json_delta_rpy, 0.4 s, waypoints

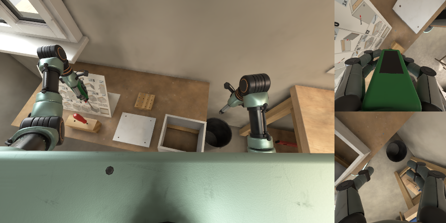R 435 -301 272, 15 -4 -99, 62 -78 13, 74, tips 0 -46 145, 12 45 146, -12 45 147. L 508 453 259, -17 -2 -99, -91 -39 16, 35, tips 0 27 145, 12 -25 146, -12 -25 146. Base. Camera 115 2 893, 42 0 -91, 1 -100 0

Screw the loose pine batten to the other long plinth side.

{"right": {"position": {"x": -0.3, "y": -0.9, "z": -0.2}, "rotation": {"roll": 0.1, "pitch": 0.0, "yaw": 0.0}, "grip": 0.59, "thumb": {"thumb_x": 0.0, "thumb_y": 0.2, "thumb_z": -0.2}, "index": {"index_x": 0.0, "index_y": 0.3, "index_z": 0.0}, "middle": {"middle_x": 0.0, "middle_y": 0.2, "middle_z": 0.0}}, "left": {"position": {"x": 25.2, "y": -137.0, "z": -44.2}, "rotation": {"roll": 5.0, "pitch": 4.3, "yaw": 0.6}, "grip": 0.16, "thumb": {"thumb_x": 0.0, "thumb_y": -42.5, "thumb_z": -24.3}, "index": {"index_x": 0.0, "index_y": 34.9, "index_z": -15.9}, "middle": {"middle_x": 0.0, "middle_y": 34.9, "middle_z": -15.9}}, "base": {"forward": 0.1, "left": 0.1, "turn_left": 0.0}}
